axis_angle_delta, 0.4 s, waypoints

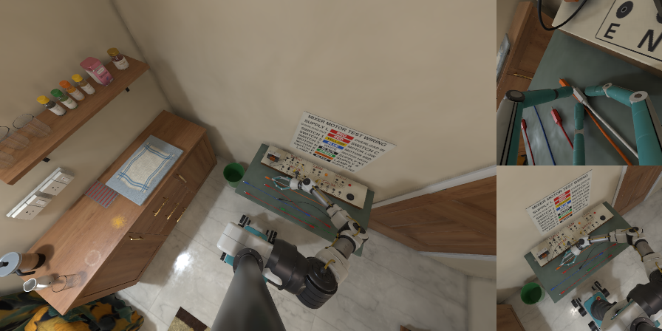R 516 43 777, 2 82 -57, -2 -57 -82, 21, tips 0 -17 199, 15 9 199, -15 8 199. Base. Camera 31 20 1992, 37 20 -91, 46 -89 0

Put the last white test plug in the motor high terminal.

position: 0.0 0.0 -0.6; gripper: 0.3; thumb: 0.0 1.0 -0.3; index: -1.4 -0.8 -0.5; middle: 1.3 -0.8 -0.5
base: 0.0 0.0 0.0
